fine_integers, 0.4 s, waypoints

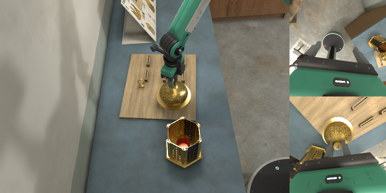R 300 -677 155, 0 0 -100, -95 -31 0, 27. L 500 -28 400, 0 0 -100, 0 -100 0, 110. Base. Camera 788 -156 1026, -33 -50 -80, -75 65 -10
29984,-67711,15500,-25396,18483,-33,2730,50046,-2769,40015,-31395,-11,13,11000,0,0,0

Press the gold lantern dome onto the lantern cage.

32259,-64381,24598,-25389,18634,-43,0,50045,-2727,39990,-31413,-12,-11,11000,-2,-11,8
